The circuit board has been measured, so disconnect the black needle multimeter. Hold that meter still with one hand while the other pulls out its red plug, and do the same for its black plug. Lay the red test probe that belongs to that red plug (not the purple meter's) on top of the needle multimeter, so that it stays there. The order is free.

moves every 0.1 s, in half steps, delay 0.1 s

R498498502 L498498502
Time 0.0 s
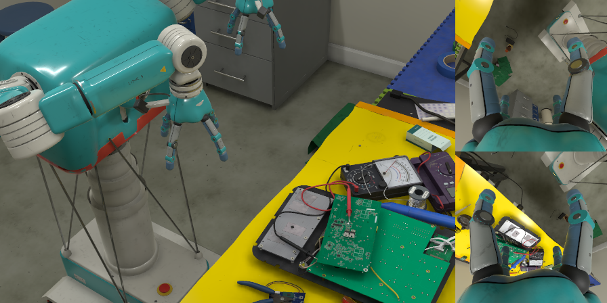C540 R471694490501600500557500582126t500427623i572500623m500572623r428500623e407652456 L505689580500600500443500418126t500573623i573500623m500427623r427500623e518648650

R498504500e506520494 L498504502e508518496
R500518500e516556486 L500518500e522550488
R502534500e524584483 L502534498e530576481
R502548500e526594483 L502546500e532588481
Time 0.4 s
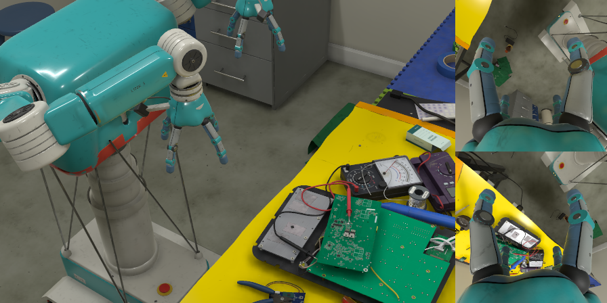C540 R471697489501600500557500582126t500427623i572500623m500572623r428500623e409658455 L505692580500600500443500418126t500573623i573500623m500427623r427500623e520652649

R498548502e522588486 L500548502e528584483
R498542500500500500500e518576490 L500542502500500500500e522574482
R498538500e518572492 L498540502e520570482
R498534502e518564494 L498534502e518566482
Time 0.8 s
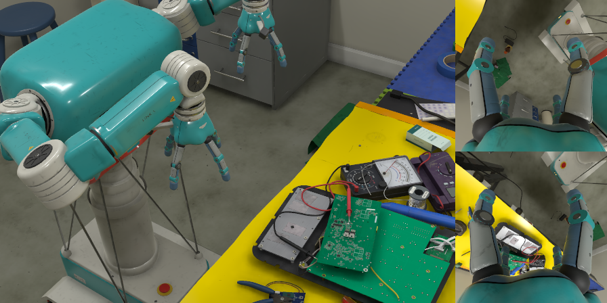C540 R471707489500600500557500582126t500427623i572500623m500572623r428500623e414676451 L505703580500600500443500418126t500573623i573500623m500427623r427500623e526670646

R498530502e518564494 L498530502e518566478
R498520502e520560496 L498522502e519564474
R496506502e516540500 L496508502e514546478
Re510516502
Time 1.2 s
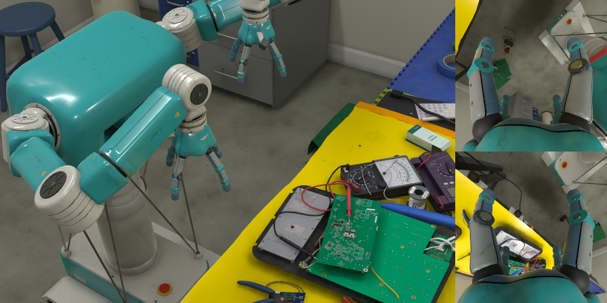C540 R471714489500600500557500582126t500427623i572500623m500572623r428500623e418690450 L505709580500600500443500418126t500573623i573500623m500427623r427500623e530684641

hold
hold
hold
R506500502502508496500t500504500i496500500m500496500r504500500e492490498 L508502482498502498500t500496500i496500500m500504500r504500500e500496494
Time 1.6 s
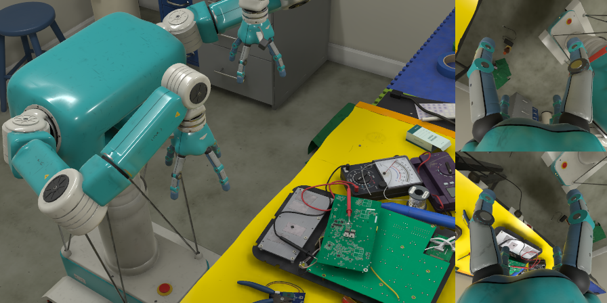C540 R470713489500600500557500582126t500427623i572500623m500572623r428500623e419692451 L505709580500600500443500418126t500573623i573500623m500427623r427500623e531687640

R512498504504516492500t500512500i488500500m500488500r512500500e484480496 L517504462496504496500t500488500i488500500m500512500r512500500e498488482
R516498502506524488500e482476496 L525506443494506494500t500488500i488500500m500512500r512500500e499484472
R520498504508528488500t500510499i490500499m500490499r510500499e480478496 L531508431494508494500t500490500i489500500m500511500r511500500e497478466
R522498504510530486500t500507499i490500499m500490499r510500499e480478496 L536510425494508494500t500493500i489500500m500511500r511500500e495474464
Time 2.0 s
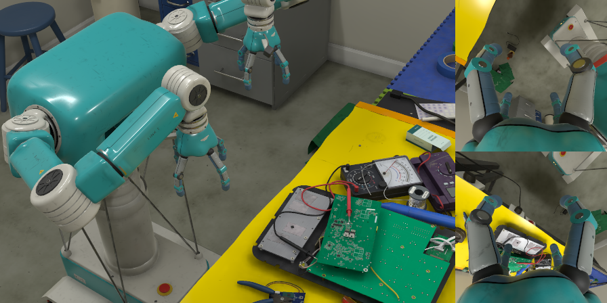C540 R474713490507600503568493573109t500438623i561500624m500561624r439500624e416689450 L509710571503600497441500420109t500561623i561500623m500439624r439500623e531685636

R522498504510532486500t500506500i489500500m500489500r511500500e482482496 L536510425492508494500t500495500i489500500m500511500r511500500e495480460
R522498504510532486500t500505500i488500500m500488500r512500500e486490496 L536508425492508494500t500495500i489500500m500511500r511500500e497488458
R522498506510530486500t500506500i487500500m500487500r513500500 L536510427492508494500t500495500i489500500m500511500r511500500
R522500504508530486500t500507500i488500500m500488500r512500500 L534510427492508494500t500493500i489500500m500511500r511500500
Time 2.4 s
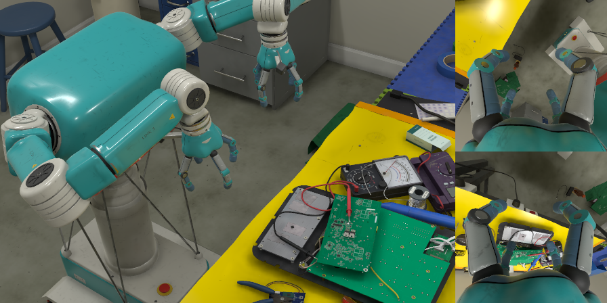C540 R479713491518598508581481555090t500446623i549500623m500549623r451500623e413685449 L518713555507600493436499423091t500555624i550500623m500450623r450500623e530680627

R522498504508530486500t500508500i488500500m500488500r512500500 L534510427492508494500t500492500i488500500m500512500r512500500
R522498504510532486500t500508500i488500500m500488500r512500500 L536510425492506492500t500491500i488500500m500512500r512500500
R522498506510532484500t500508500i488500500m500488500r512500500 L536510427492506492500t500491500i488500500m500512500r512500500
R522500506508530486500t500511500i488500500m500488500r512500500e502516496 L534510427492508494500t500491500i488500500m500512500r512500500
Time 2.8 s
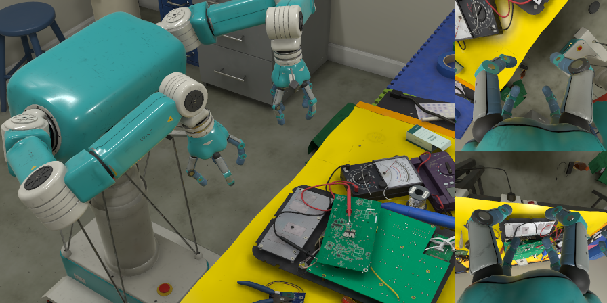C540 R484714492530595509589469533067t500455623i536500623m500536623r464500623e412686448 L526716538511599488432498427068t500545624i537500624m500463624r463500624e529682615

R522498506508530486500t500512500i490500500m500490500r510500500e504514498 L534508427492508494500t500488500i494500500m500506500r506500500
R522498506510530486500t500512500i495500500m500495500r505500500e502510498 L536510427492508494500t500488500i495500500m500505500r505500500
R522498504510532486500t500512500i496500500m500496500r504500500e500500500 L536510427492508492500t500493499i497500499m500503499r503500499
R522498506508532486500t500502500i495500499m500495499r505500499e502502500 L534508427492508492500t500493498i487500496m500513496r513500496
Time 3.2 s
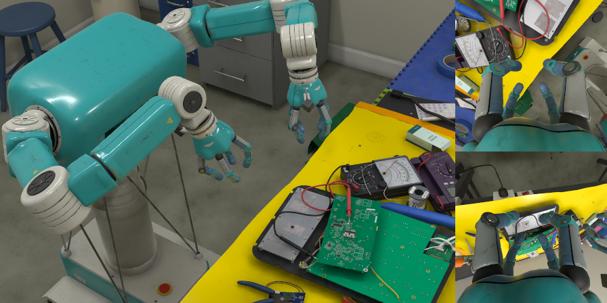C540 R490714493541591508590458510044t500468623i526500623m500526623r474500623e413688448 L534718522514597482427498432047t500532624i528500624m500472624r472500624e527685603

R522500506508530486500t500510497i482500493m500482493r518500493e504506500 L534510425492508494500t500496500i499500500m500501500r501500500
R522500506510530486500t500503500i499500500m500499500r501500500e506504502 L536510425492508494500t500494499i493500498m500507498r507500498
R522498506510530486500t500510497i490500496m500490496r510500496 L536512427492508492500t500489497i488500495m500511495r511500495
R522498506508530486500t500499501i508500503m500508503r492500503 L531518431492508492500t500500501i504500501m500496501r496500501
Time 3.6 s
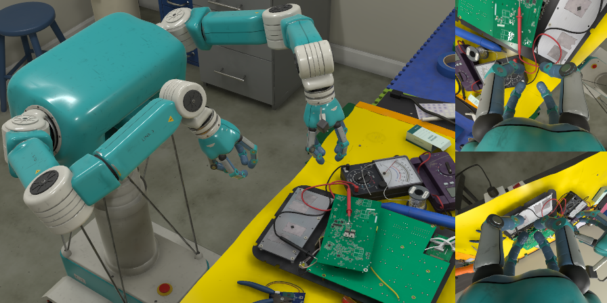C540 R495714494552586503585449486027t500476622i517500621m500517621r483500621e414688448 L542721506518596476423498436034t500526623i522500622m500478622r478500622e521687590

R522498504508530486500t500499501 L529526437490508492500t500503501
R518498504506526488500i508500503m500508503r492500503 L523534456492508494500
R514498504506520490500 L514534478494506494500
R506498504 L504520492
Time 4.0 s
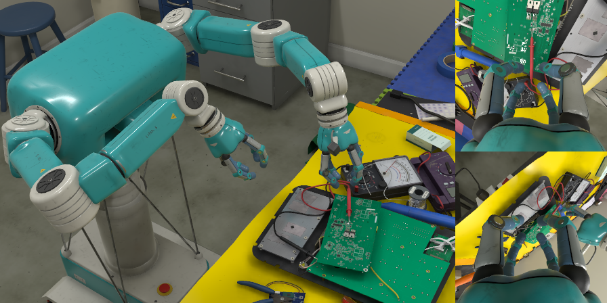C540 R500714495559581497575443466033t500476623i522500623m500522623r478500623e416689450 L548728494521593471419499441038t500527623i525500623m500475623r475500623e514691578

hold
L498496502
hold
hold
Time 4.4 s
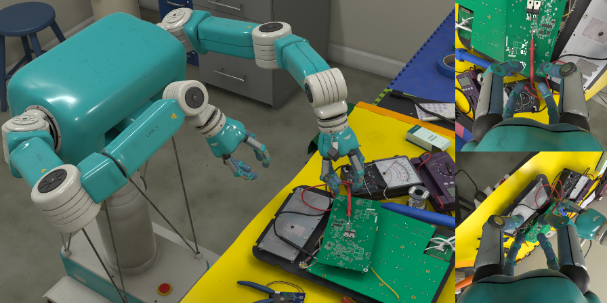C540 R500714495560580496573443464034t500476623i523500623m500523623r477500623e416689450 L549729494522593469419500442040t500527623i526500623m500474623r474500623e514692578

hold
hold
R498496502
R498494502 L498494502
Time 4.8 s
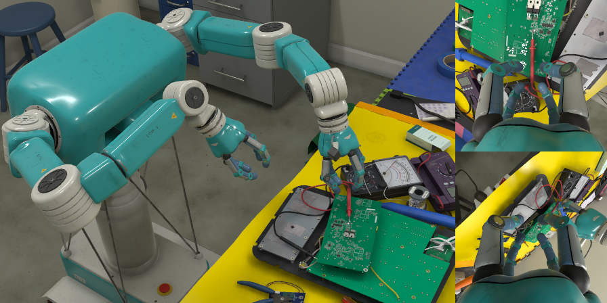C540 R500714495560580496574443464034t500476623i523500623m500523623r477500623e416689450 L549730494521593469419499442040t500527623i526500623m500474623r474500623e514693578

hold
hold
L498496500
hold
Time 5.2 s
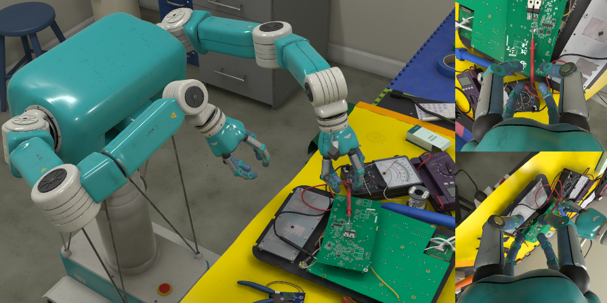C540 R500714495560580496574443464034t500476623i523500623m500523623r477500623e416689450 L549729494521593469419499442040t500527623i526500623m500474623r474500623e515692578

L498502500500500502500t500495500i495500500m500505500r505500500
L500514498502496506500
L502524496504494506500i495500500m500505500r505500500
L502524496t500495500i495500500m500505500r505500500
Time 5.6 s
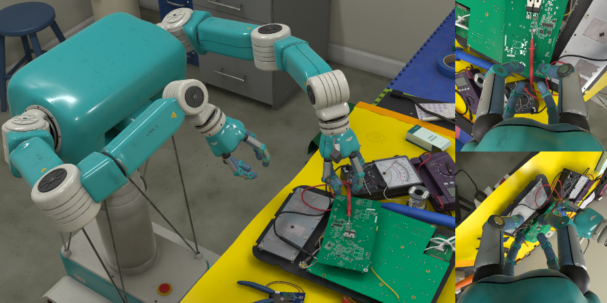C540 R500714495560580496574443464034t500476623i523500623m500523623r477500623e416689450 L549731494520594471420498440032t500523623i523500623m500477623r477500623e514693577

L502520496t500496500i495500500m500505500r505500500
L502514496500498500500t500496500i495500500m500505500r505500500
L500508496t500495500i495500500m500505500r505500500
Li495500500m500505500r505500500
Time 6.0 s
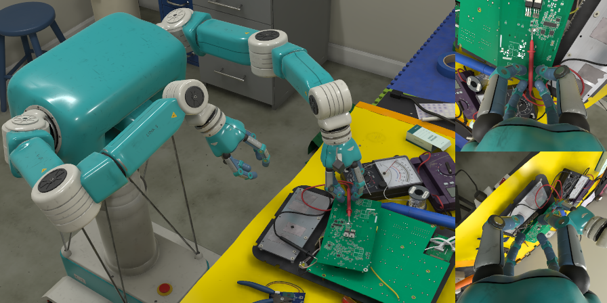C540 R500714495560580496574443464034t500476623i523500623m500523623r477500623e416689450 L549736492519594472421498439023t500518623i518500623m500482623r483500623e512695574

Lt500495500i495500500m500506500r505500500
Lt500495500i494500500m500506500r504500500
Lt500495500i494500499m500506499r504500500
Lt500495500i494500499m500506499r504500500
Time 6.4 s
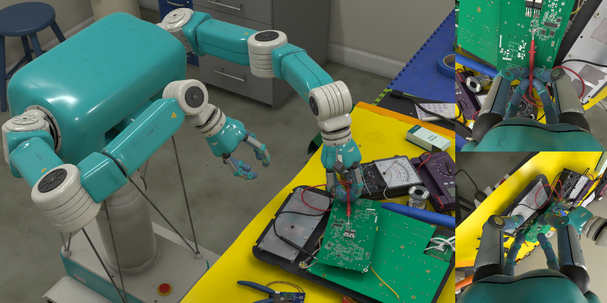C540 R500714495560580496574443464034t500476623i523500623m500523623r477500623e416689450 L550736492519594472421498439011t500513623i512500624m500488624r488500623e511696574

Lt500495500i494500499m500506499r499500500
Lt500495500i495500500m500506499r499500500
L498496502t500495500i495500500m500507499
L498494502t500498499i499500499m500505498r502500499
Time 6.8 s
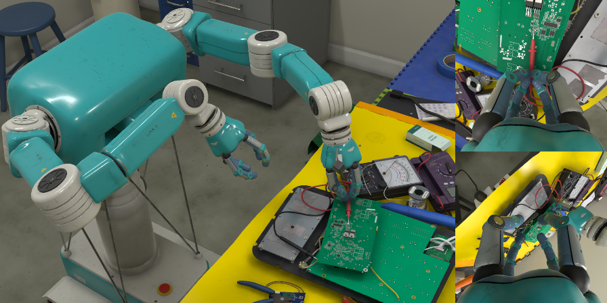C540 R500714495560580496574443464034t500476623i523500623m500523623r477500623e416689450 L549736492519594472421498439005t500509624i508500624m500490624r488500623e511696574

L500490500t500495497i494500496m500508496r507500497
L500486500t500495496i493500495m500508494r508500496
L498482500m500508495
L498476502
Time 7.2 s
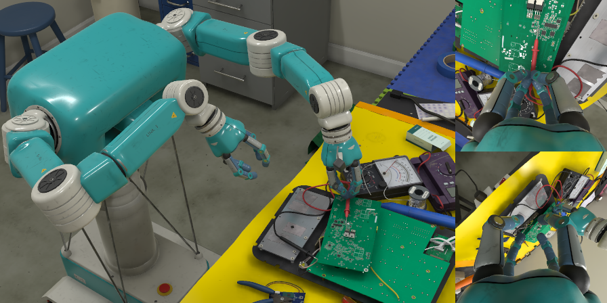C540 R500714495560580496574443464034t500476623i523500623m500523623r477500623e416689450 L550734492519594472421498439001t500507623i507500623m500492624r488500623e511695573

L496472502
L496470502
L498474500i494500497
hold
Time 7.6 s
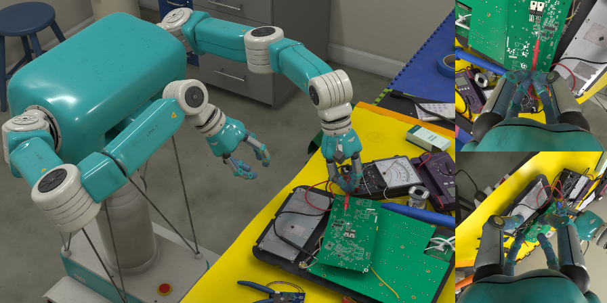C540 R500714495560580496574443464034t500476623i523500623m500523623r477500623e416689450 L549729493519594472421498439001t500507622i507500623m500492623r488500623e509692573

hold
L500496502t500498499i496500498m500506497r506500497
hold
hold
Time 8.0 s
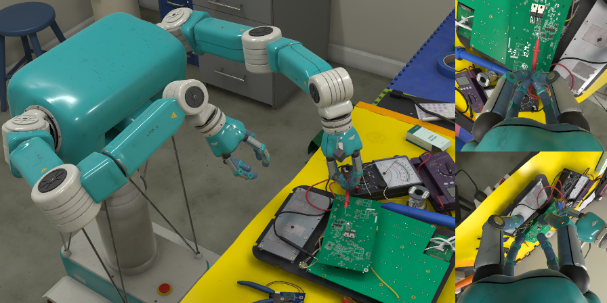C540 R500714495560580496574443464034t500476623i523500623m500523623r477500623e416689450 L549728492519594472421498439001t500507623i507500623m500492623r488500623e508691572

L500498504
L508498512498492502500
L519498524498484506500
L529498535498476508500
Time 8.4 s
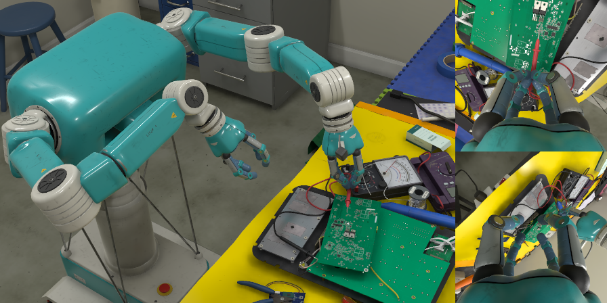C540 R500714495560580496574443464034t500476623i523500623m500523623r477500623e416689450 L551728494520594472424497436001t500507623i507500623m500492623r488500623e510692573

L533498543498470510500i496500498
L535500547498468510500
L535500547498468510500
L535500545498466510500t500498498
